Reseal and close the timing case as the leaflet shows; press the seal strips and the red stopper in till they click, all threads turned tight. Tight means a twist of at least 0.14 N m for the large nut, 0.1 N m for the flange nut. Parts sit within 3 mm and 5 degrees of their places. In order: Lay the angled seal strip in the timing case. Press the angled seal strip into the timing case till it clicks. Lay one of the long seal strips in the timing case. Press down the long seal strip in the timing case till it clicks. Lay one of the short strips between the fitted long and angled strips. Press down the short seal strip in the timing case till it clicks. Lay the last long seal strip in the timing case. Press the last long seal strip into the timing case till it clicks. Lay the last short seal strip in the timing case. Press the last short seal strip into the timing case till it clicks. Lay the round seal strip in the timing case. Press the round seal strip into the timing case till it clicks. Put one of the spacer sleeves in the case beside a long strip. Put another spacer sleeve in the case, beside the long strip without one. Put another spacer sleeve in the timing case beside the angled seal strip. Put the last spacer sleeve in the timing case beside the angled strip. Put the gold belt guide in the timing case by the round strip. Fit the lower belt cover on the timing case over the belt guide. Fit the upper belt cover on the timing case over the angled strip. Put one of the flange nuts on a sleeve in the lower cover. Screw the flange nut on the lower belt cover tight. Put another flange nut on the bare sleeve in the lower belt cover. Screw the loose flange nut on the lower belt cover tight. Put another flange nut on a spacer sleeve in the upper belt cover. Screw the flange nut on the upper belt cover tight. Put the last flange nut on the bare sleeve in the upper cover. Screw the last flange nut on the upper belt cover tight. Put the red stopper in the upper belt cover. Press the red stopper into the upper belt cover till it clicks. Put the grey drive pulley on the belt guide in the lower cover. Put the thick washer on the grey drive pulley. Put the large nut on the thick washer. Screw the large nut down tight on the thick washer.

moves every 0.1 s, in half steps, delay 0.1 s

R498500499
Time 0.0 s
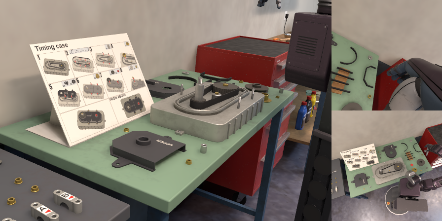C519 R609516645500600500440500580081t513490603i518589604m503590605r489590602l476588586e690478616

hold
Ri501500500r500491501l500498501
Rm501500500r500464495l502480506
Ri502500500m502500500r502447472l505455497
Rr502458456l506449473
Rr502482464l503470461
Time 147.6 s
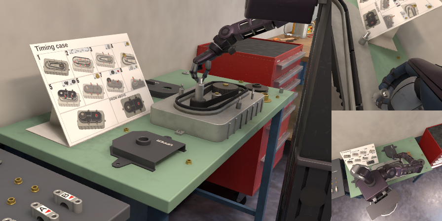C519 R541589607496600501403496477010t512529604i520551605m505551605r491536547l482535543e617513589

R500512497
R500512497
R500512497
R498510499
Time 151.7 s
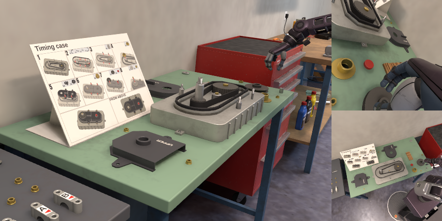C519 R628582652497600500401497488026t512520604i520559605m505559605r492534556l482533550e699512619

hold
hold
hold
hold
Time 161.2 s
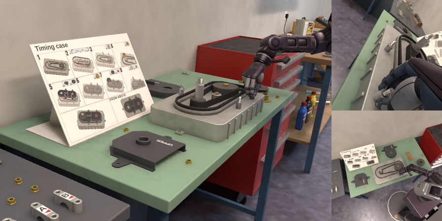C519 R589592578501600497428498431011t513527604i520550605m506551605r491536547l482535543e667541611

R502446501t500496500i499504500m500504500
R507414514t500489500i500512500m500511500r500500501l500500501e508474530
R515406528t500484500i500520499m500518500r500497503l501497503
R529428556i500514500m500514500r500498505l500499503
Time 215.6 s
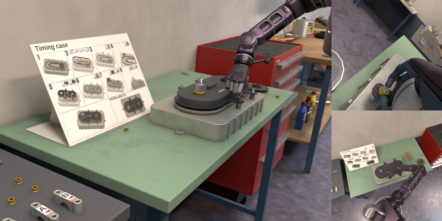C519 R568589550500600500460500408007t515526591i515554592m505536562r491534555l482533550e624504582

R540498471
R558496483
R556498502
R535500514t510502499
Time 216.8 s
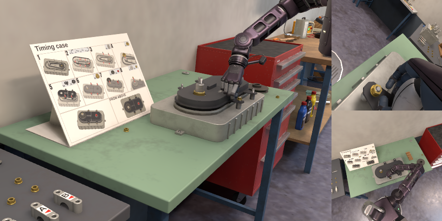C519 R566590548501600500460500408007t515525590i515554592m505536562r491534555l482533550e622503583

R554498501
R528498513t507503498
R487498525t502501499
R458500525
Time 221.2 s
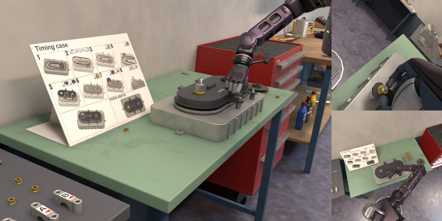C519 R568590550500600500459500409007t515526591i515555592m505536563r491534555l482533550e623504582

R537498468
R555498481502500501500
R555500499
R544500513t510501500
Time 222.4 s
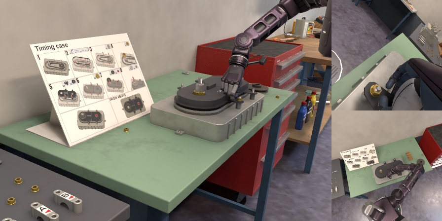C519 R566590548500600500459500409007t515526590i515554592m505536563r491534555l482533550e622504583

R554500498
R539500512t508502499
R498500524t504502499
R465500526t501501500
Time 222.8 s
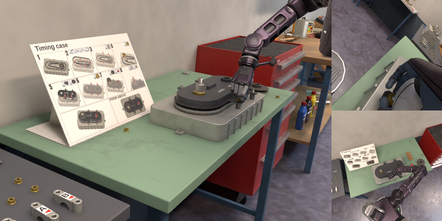C519 R574590548500600500459500409008t514525591i515554592m505536563r491534555l482533550e629503582

R447500513e456504503
R443500500t499500500e452504502
R460500485e467498502
R499502470
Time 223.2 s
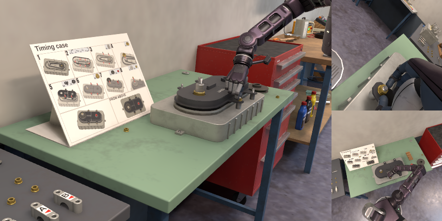C519 R568590550500600500460500409007t515526591i515555592m505536563r491534555l482533550e623503583

R536498470
R555498481
R555500499
R542500512t509501500
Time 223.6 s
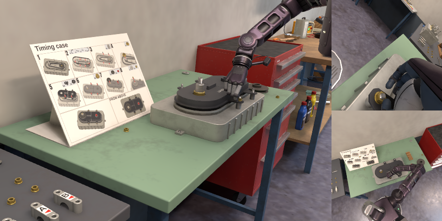C519 R569590547499600501459500409008t506525591i515554592m505536563r491534555l482533550e624502583

R499498523t506502500
R465500526t501500500
R447502513
R443500500
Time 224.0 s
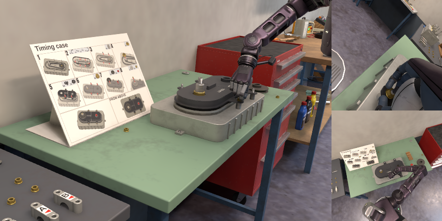C519 R573590550501600500460500408007t515526591i515554591m505536563r491534555l482533550e627502582

R456500487
R497502472
R536498470
R555496481
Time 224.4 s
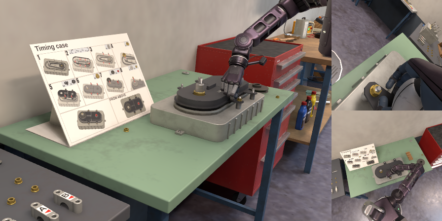C519 R566591548500600500460500409008t515525591i515554592m505536563r491534555l482533550e622503583

R555498496
R542500512t509503499
R498500524
R464500527t501501500
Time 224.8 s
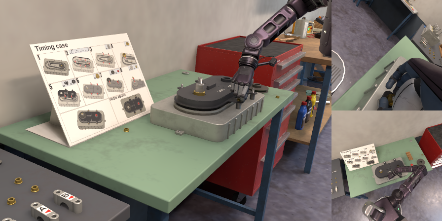C519 R574590547500600500459500409008t514525591i515554592m505536563r491534555l482533550e628502582

R446502512t499500500
R443500500e452504502
R455500488
R495502472
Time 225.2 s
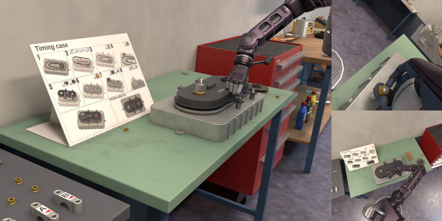C519 R568590550500600500460500409007t515526591i515555592m505536563r491534555l482533550e623503583

R536498470
R556496479r500500501
R557498498
R542500512t510502499
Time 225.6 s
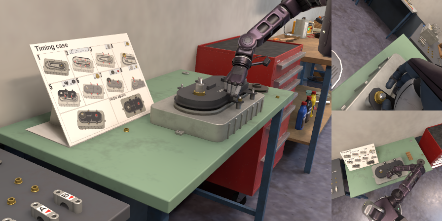C519 R569590547499600501459500409009t506524591i515554592m505536563r491534555l482533550e624502583

R498498524
R464500527t501501500
R446500512
R442500501t499500500
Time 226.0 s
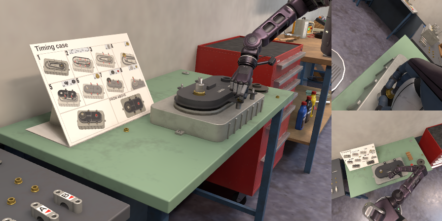C519 R573590550501600500460500408007t515526591i515554591m505536563r491534556l482533550e627502582

R449500502
hold
R497498497
hold
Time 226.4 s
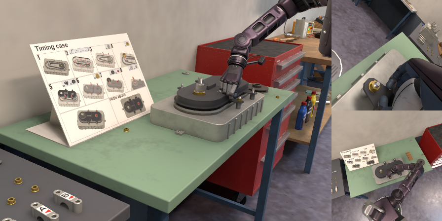C519 R565591550500600500459500409007t515526591i515554592m505536563r491534556l482533550e621503583

hold
hold
hold
hold
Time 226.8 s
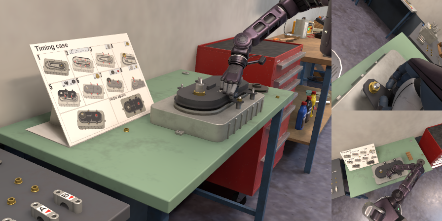C519 R565590550500600500459500409007t514526591i515554592m505536563r491534556l482533550e621503583

R500500497
hold
hold
R508500484
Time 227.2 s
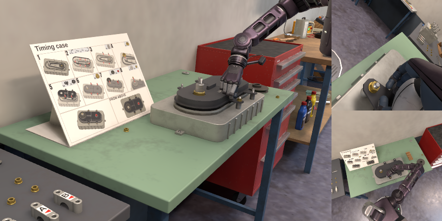C519 R565590550500600500459500409007t514526591i515554592m505536563r491534556l482533550e620503583

R520500470
R540498468
R551498480
R552500499
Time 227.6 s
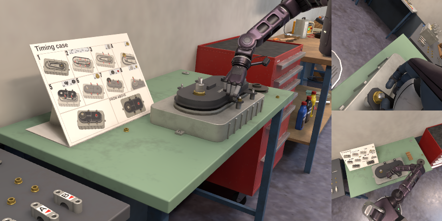C519 R568590547499600501459500409008t508524591i515554592m505536563r491534556l482533550e623503583

R542500512t510502499
R502498523t508503499
R465498526t502501500
R446500512t499500500
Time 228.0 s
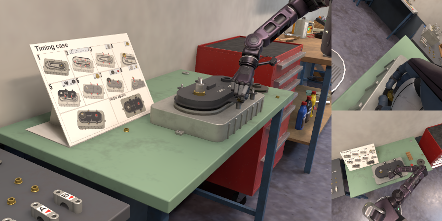C519 R573590549500600500459500409007t516526590i515554592m505536563r491534556l482533550e628502582

R443500500
R468502482i500497499
R503500469
R537498468
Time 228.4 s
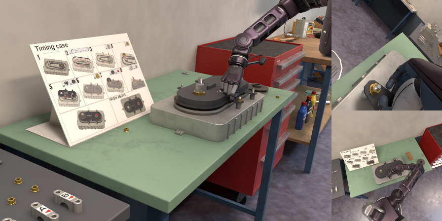C519 R565591549500600500459500409007t515526590i515554592m505536563r491534556l482533550e621504583

R554498479
R552500499
R543500515t510501500
R508500522t511503499
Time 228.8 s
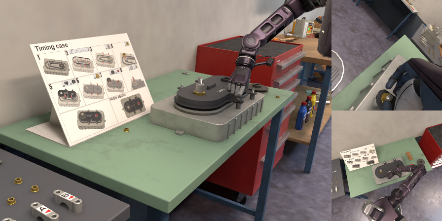C519 R573591547500600500460500408008t511524591i515553591m505536563r491534556l482533550e626503583

R468498526t503501500
R446500512t499500500
R441500503
R443498502i499501501
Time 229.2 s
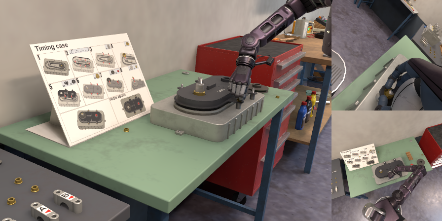C519 R572590549501600499460500408006t515526591i516552591m505536563r491534556l482533550e625503582

R465502502i498501501
R491500498i499500500
hold
hold
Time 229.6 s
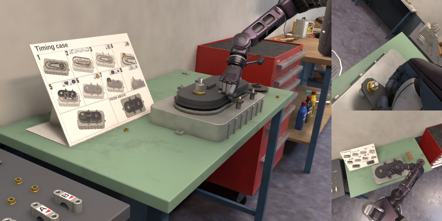C519 R564590550500600500459500409007t515525591i515553592m505536562r491534556l482533550e621504583

hold
R510500498500498500500t500498500i500503500
R521500494
R530498492500496500500t500498500i500502500
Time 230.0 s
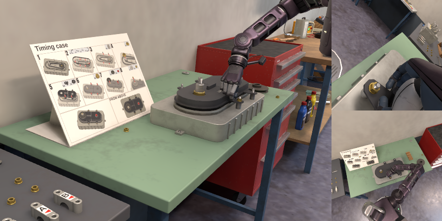C519 R566590550500600500460500408009t515525590i515555592m505536563r491534556l482533550e621504583

R528498492498496499500
R518498494
hold
R501500498
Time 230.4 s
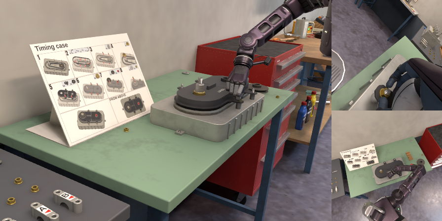C519 R570590549500600499462499408010t515523590i515556592m505536563r491534556l482533550e625504583

hold
hold
Rt500505500i500495500
hold
Ri501495500
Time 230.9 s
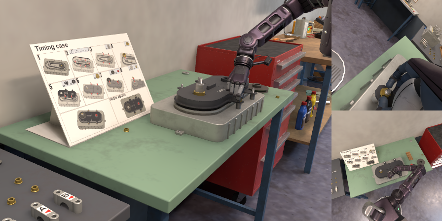C519 R570590549500600499462499408007t515526590i515553592m505536563r491534556l482533550e625504582

Ri500500499
Ri500501500
Rt500497500i500499500
Rt501507496i502489495m500500498r500500498l500500499
Rt502517490i504481488m500500497l501500498
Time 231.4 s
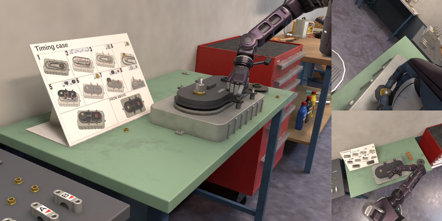C519 R570590549500600499462499408005t515527590i515552592m505536563r491534556l482533550e625504582

Rt503522485i505477482r500500497
R500500500m500500497l501500498
Rt503522485i505476482r500500498l500500498
Ri505476482m500500497r500500498l500500498
Rr500500498l500500498
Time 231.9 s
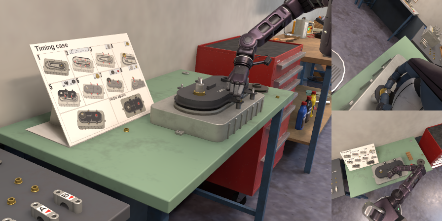C519 R570590549500600499462499408002t515530590i516551592m505536558r491534552l482533547e625504582

R501502498i505476481m500500497r500500498
Rr500500498l500501498
hold
Rm500501498r500501498
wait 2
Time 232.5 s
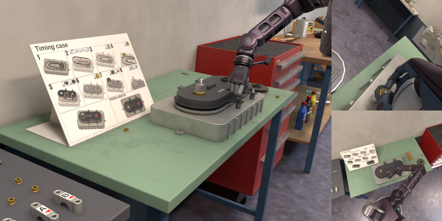C519 R570590549500600499462499408002t515530590i515551592m505537554r492534549l482534544e625503582

R501502498500512500500m500501499r500501499l500501499
R501502498500524500500
R501502498500532500500
R500502500501532498500
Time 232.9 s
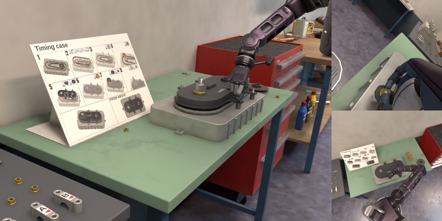C519 R570590549500600499453499411002t514530590i516551592m505538553r492535548l482535543e626503582

R500502500501532498500
R500502500500532500500
R500502500500534500500
R499502502500534500500
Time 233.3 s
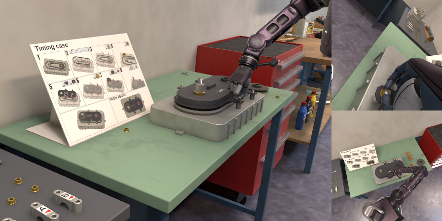C519 R571590549500600499437500422002t512530590i516551592m505538553r492535548l482535543e630502582

R499502502500526500500
R499502502500518500500
R498500499500496500500
Rt508522484r500501499
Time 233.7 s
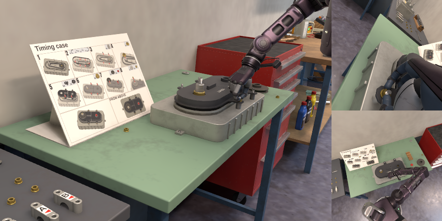C519 R571590548500600499426500432003t511530590i516551592m505538553r492535548l482535543e632502582

hold
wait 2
R498502499t506516489i503481487
Rt502505497i501494497
Rt500499500i500501500
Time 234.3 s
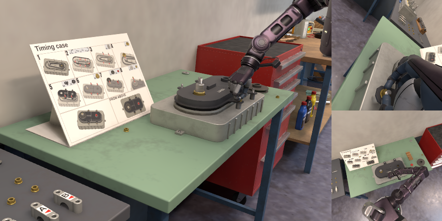C519 R571590548500600499430499429003t511530590i516551592m505538553r492536547l482535543e632502582

R498496499t500497500i500504500
R494476498t500494500i499506500
R485450493t501493501i498506500m500499504r500499501l500500502
R465432486t502495501i499502500m500500505r500498505l500499503
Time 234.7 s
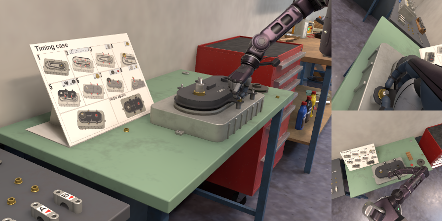C519 R570588549500600499429500429009t511525590i516556592m505538553r492536547l482535543e632502582

R445430478t502498501m500500505r500499504l501498505
R441444477500502500500i500499499m500500505r500499503l500499503
R449464481t501500500m500499504r500499504l500500502
R469484487m500499503r500499504l500500501
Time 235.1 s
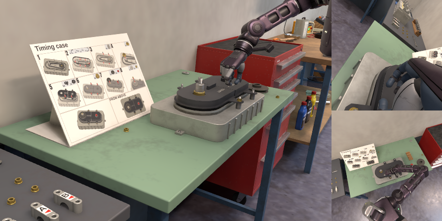C519 R561576545500600499429500430013t514522591i515556592m505537560r492534552l482533547e631500582

Rm500499502l500500501
Rm500500501l500500501
Rl501499502
hold
